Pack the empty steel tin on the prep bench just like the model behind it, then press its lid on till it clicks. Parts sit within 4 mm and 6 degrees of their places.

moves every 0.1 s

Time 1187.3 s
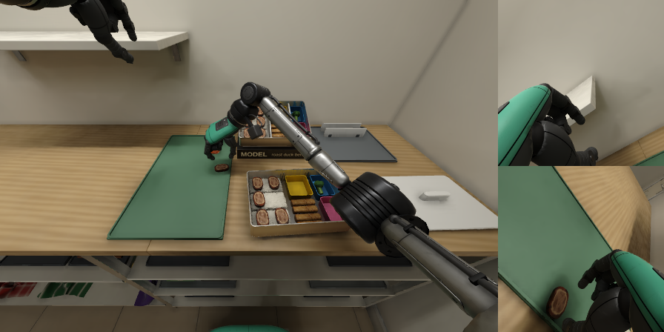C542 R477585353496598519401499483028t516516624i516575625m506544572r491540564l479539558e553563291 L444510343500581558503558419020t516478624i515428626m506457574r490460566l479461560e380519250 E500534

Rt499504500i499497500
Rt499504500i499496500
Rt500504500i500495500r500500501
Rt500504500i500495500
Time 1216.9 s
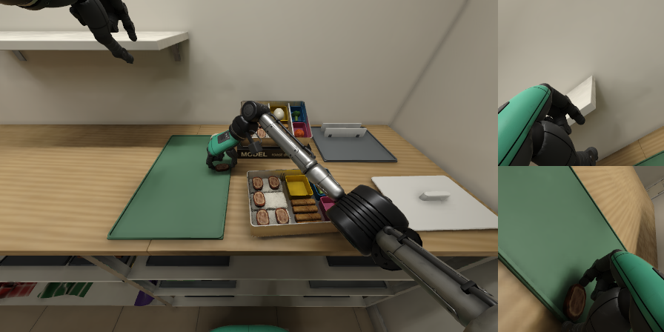C542 R477596354494598519402498482033t515513624i515579626m507544574r490540566l478539559e552569289 L444510343500582558503558419020t516478624i515428626m506457574r490460566l479461560e380519250 E500534

Rt500503500i501497500r500500499
Rm500499499l501500499
Rm500499498r500500498
hold
Rm500500498l500500499
hold
Rr500500499
hold
R501499500
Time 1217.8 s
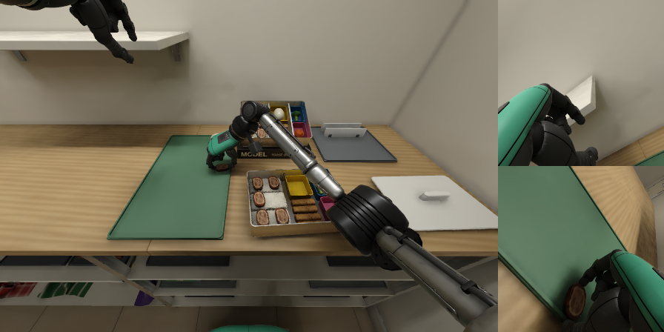C542 R477596354494598519402498483032t515514624i515579626m507543571r490540564l479539558e552569289 L444510343500582558503558419020t516478624i515428626m506457574r490460566l479461560e380519250 E500534

R501494500
R500488500t500502500
R500479500500500499500
R500472500t500502500i500496500
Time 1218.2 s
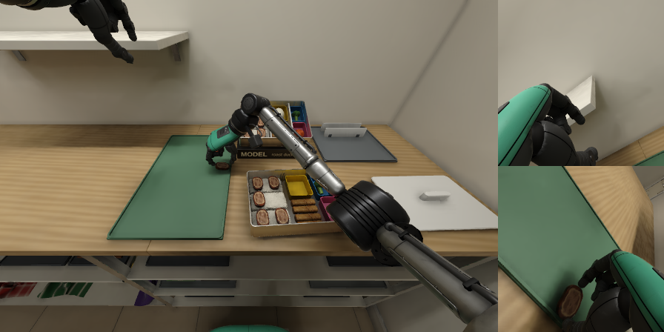C542 R477590354495598519402499483029t515516624i515576626m507543571r490540564l479539558e552567290 L444510343500582558503558419020t516478624i515428626m506457574r490460566l479461560e380519250 E500534

R500475500t500502500
R499487500t500502500i500497500
Rt500503500i500496500m500500503r500500503l500500502
R500500500t500505500i500494500
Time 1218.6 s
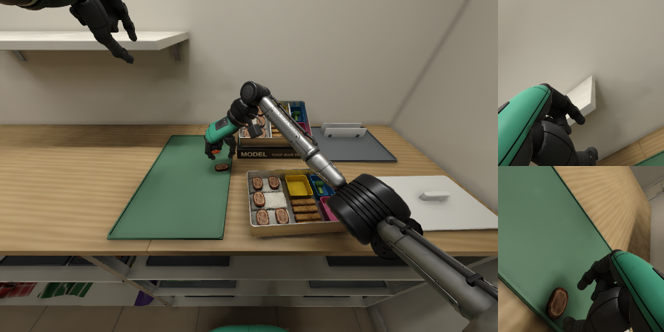C542 R477585354495598519402499483024t515518624i515572626m507543573r491540565l479539559e552564291 L444510343500582558503558419020t516478624i515428626m506457574r490460566l479461560e380519250 E500534

Ri500494500
Rt500504500i500494500
Rt500504500i500494500
Rt500504500i500494500
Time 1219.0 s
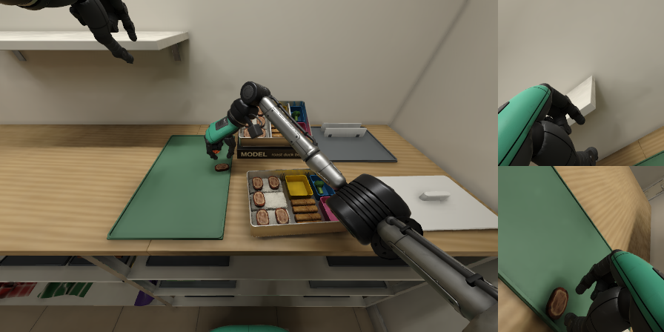C542 R477585354495598519402499482016t515523624i515565626m507543574r490540566l479539559e552564291 L444510343500582558503558419020t516478624i515428626m506457574r490460566l479461560e380519250 E500534

Rt499504500i500493500
R500499500t500505500i501493500
R500496500t500505500i501493500
R500492500t500505500i501493500
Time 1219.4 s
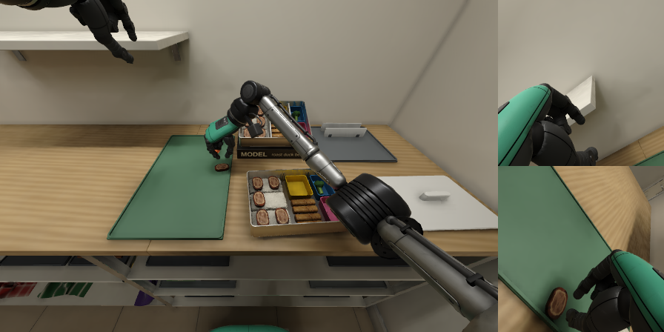C542 R477584354495598519402499482006t515529624i516557626m507543574r490540566l479539559e551564291 L444510343500582558503558419020t516478624i515428626m506457574r490460566l479461560e380519250 E500534

R500488499t500505500i501493499
R499486499t500503500i499500500
R498490500t500496500i498516500
R497496500500501500500t500489500i498523501
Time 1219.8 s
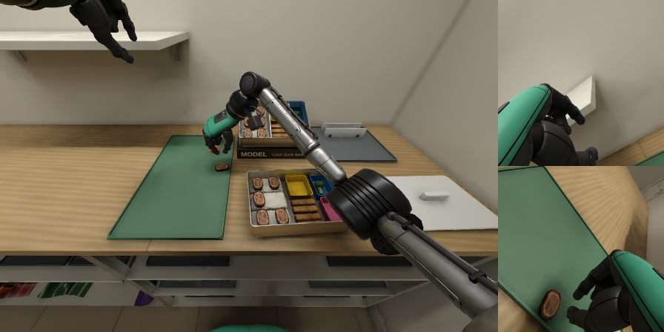C542 R477580354495598519402499483007t515530625i515561626m507543574r490540566l479539559e551562292 L444510343500582558503558419020t516478624i515428626m506457574r490460566l479461560e380519250 E500534

R497500500t500484500i499522499
Rt500482500i500519499
R500500500t500486500i500513499
hold
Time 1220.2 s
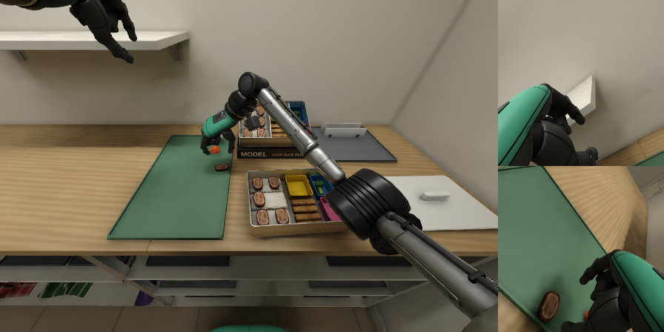C542 R476580354495598519401499483038t515511625i515584625m507543574r490540566l479539559e551562292 L444510343500582558503558419020t516478624i515428626m506457574r490460566l479461560e380519250 E500534

hold
hold
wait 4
R502505500500499500500
R504512500500498501500
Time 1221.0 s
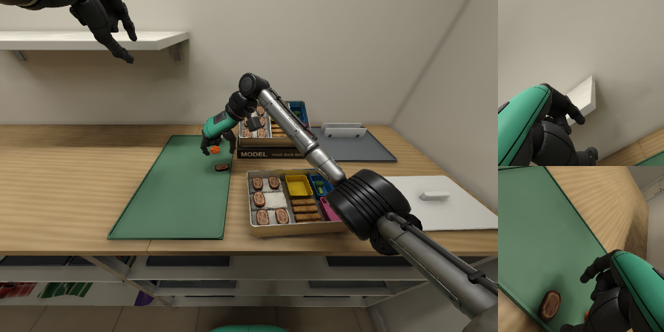C542 R477581354495598519402499482041t515509625i515585625m507543574r490540566l479539559e551562292 L444510343500582558503558419020t516478624i515428626m506457574r490460566l479461560e380519250 E500534

R504520500
R502523499
R500525500
R500524500
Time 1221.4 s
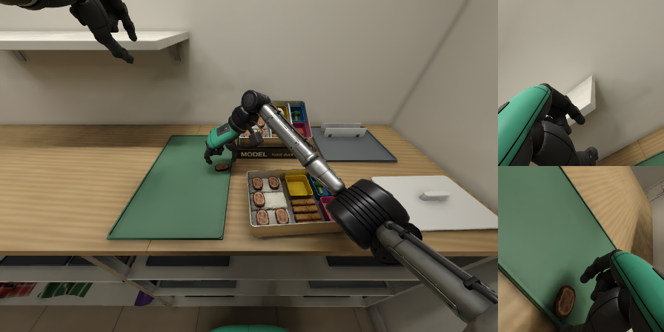C542 R477591354494598519402498482041t515509625i515585625m507543574r490540566l479539560e552566290 L444510343500582558503558419020t516478624i515428626m506457574r490460566l479461560e380519250 E500534

R500519500
R501513499
R501507500
hold
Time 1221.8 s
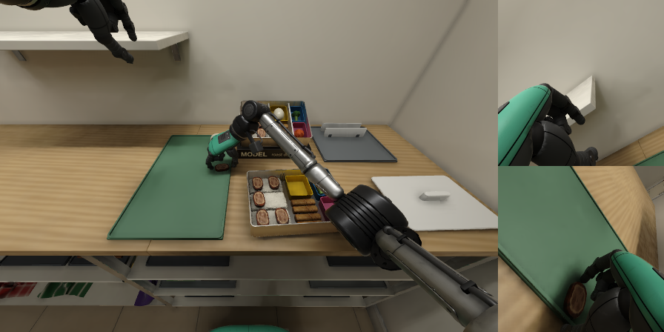C542 R477596354494598519402498482041t515509625i515585625m507543574r490540566l479539560e552569289 L444510343500582558503558419020t516478624i515428626m506457574r490460566l479461560e380519250 E500534

hold
Rt500504500i500497500
Rt500506500i500495500
Rt500506500i500495500
Ri500495500
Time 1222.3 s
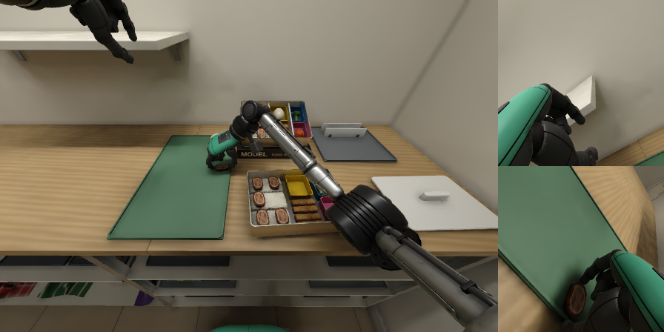C542 R477596354494598519402498482034t515514625i515582625m507543574r490540566l479539560e552569289 L444510343500582558503558419020t516478624i515428626m506457574r490460566l479461560e380519250 E500534

R500500500t500503500i500495500
Rt500498500i501495500
Ri501495500
Ri501495500
Rt500502500i500498500r500500499
Rm500500498r500500498l500500499
Rl500500498
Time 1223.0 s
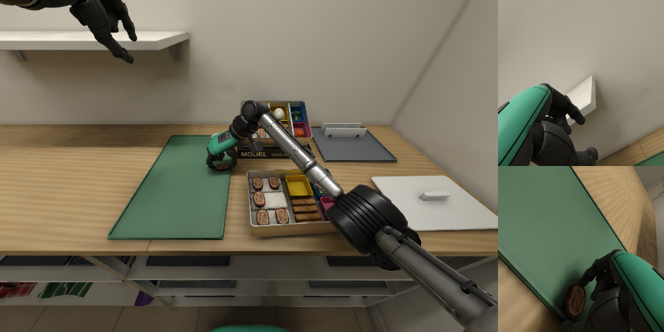C542 R477596354494598519402498482033t515513625i515579625m507543574r490540566l479539559e552569289 L444510343500582558503558419020t516478624i515428626m506457574r490460566l479461560e380519250 E500534

Rt500502500m500500498r500500498
Ri501497500
Rm500500499
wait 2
R500494500i500497500
R500487500
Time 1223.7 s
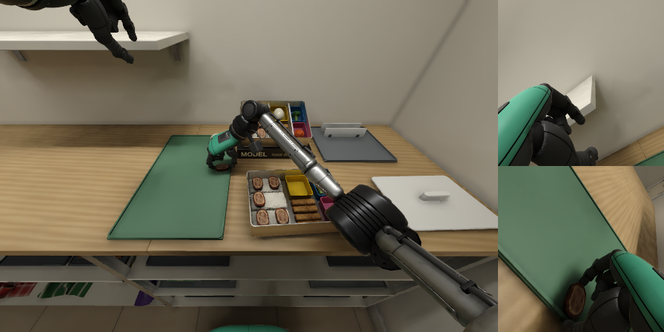C542 R477595354494598519402498482032t515514625i515579625m507543572r491540564l479539558e552569289 L444510343500582558503558419020t516478624i515428626m506457574r490460566l479461560e380519250 E500534

R500478500501500499500t500502500
R500473499t500502500i500497500
R500475499t500503500
Rt500501500i500499500m499500503r499500502l500500502
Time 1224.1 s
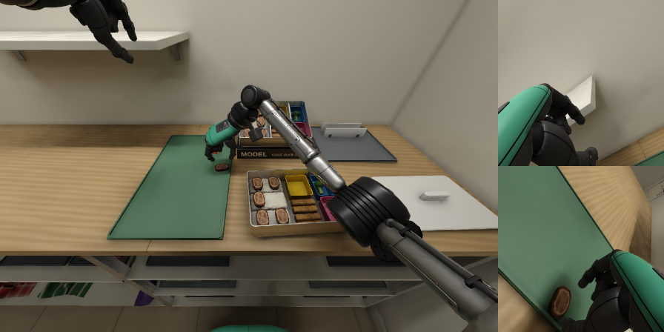C542 R477586354495598520402499482028t515517625i515576625m507543572r491540564l479539558e552565291 L444510343500582558503558419020t516478624i515428626m506457574r490460566l479461560e380519250 E500534

Rt500505500i500495500
R500500500i500495500m500500502r500500502
Rt500505500i500495500
Rt500505500i500494500
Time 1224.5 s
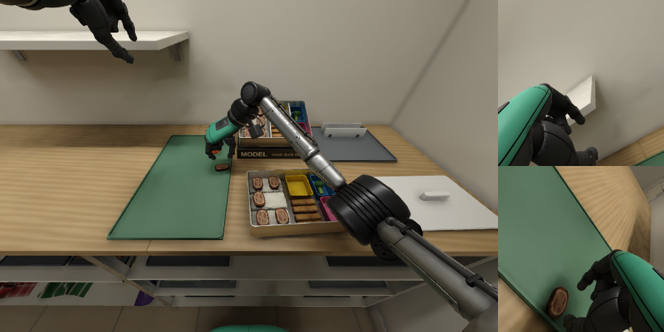C542 R477585354495598520402499482021t515521625i515571626m506543574r490540566l478539559e552564291 L444510343500582558503558419020t516478624i515428626m506457574r490460566l479461560e380519250 E500534

Rt500505500i500495500
Rt500505500i500494500
Rt499505500i500494500
R500498500t499506500i500494500
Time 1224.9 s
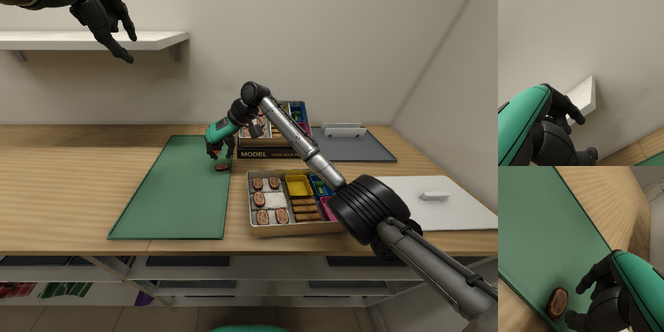C542 R477585354495598520402499482012t515527625i515565626m507543574r490540566l478539559e552564291 L444510343500582558503558419020t516478624i515428626m506457574r490460566l479461560e380519250 E500534

R500495500t500506500i501494500
R500490500t500506500i501494500
R500487500t500506500i501494500
R499488500500501500500t500496500i499506500
